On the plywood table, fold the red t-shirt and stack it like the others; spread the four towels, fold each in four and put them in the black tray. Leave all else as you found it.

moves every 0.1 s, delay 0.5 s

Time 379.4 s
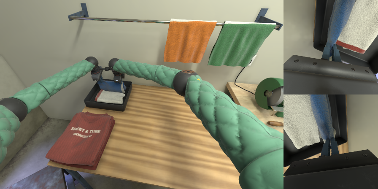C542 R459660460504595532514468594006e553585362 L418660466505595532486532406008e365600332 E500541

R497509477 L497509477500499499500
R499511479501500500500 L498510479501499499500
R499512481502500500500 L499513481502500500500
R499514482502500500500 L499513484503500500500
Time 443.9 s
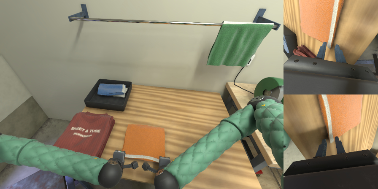C541 R528680319509581558512441580032e631599340 L476680326508581558487559420032e349616311 E500541

R496490502493515508503e512500491 L510489527493515508503e511472526
R495491502493515508500 L512490532493515508500
R494492503493515507503 L514492533492515507503
R493494503492515507500 L513493532492515507500
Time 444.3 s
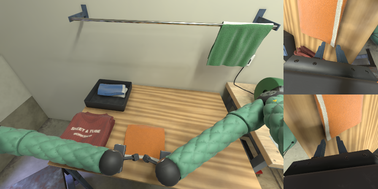C541 R528674319508588547519453586038e636594338 L476674328508588547480547414038e349608318 E500541

R492496503493515508500 L512495529493515507500
R491497503494516507500 L511497526494516506500
R490498504495517505505e497507499 L512498523495518505505
R487499504495518504500e492508503 L511499522495518504500
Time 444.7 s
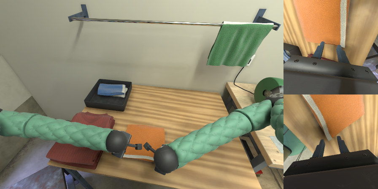C541 R525670320507594534543466584044e640595335 L481670340506594535456534417044e355596329 E500541

R485499504495517504500 L510499521495517504500
R485499505495517504500 L510499520495517504500
R485499504495517504505 L512498518495518503505e517486515
R485499504495517504500 L511498515495517503500
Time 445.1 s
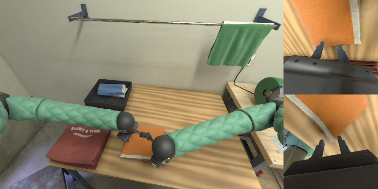C541 R522668322504597523565480573049e641598332 L486669353504597524435520427049e362588337 E500541

R485499504495518503500 L512498513495517504500
R487500504496518502500 L512500510496517503500
R488500504497516502500 L512500508497517501500
R487502503498516502500e491510501 L512501507498517501500
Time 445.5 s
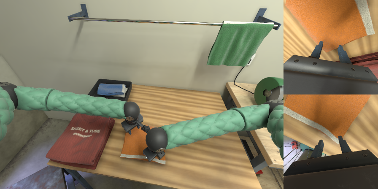C541 R515668325503599513585490552054e637603333 L491669363503599514415510449054e369582343 E500541

R487503503498517501500 L512502507498517501500
R488503504498517501500 L513503505498516501500
R488504504497517501500 L514504504498516501500
R489505503497516501500 L514504502497517501500
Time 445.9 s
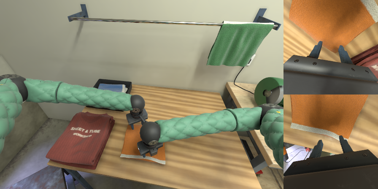C541 R510669327502600507595496531054e632609333 L496669368502600507405504469054e375579348 E500541

R491505503498515501500 L512504501498516501500
R494503501499509501500 L508502500499509501500
L503500499500503500500
hold
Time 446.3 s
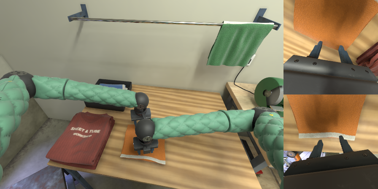C541 R504671329501600502600499503054e628614333 L502671371501600503400501497054e383578352 E500541

L499499499500500500500
R499500498 L499500499
R499507499 L499508499
R500515500500501500500e500504497 L499516499
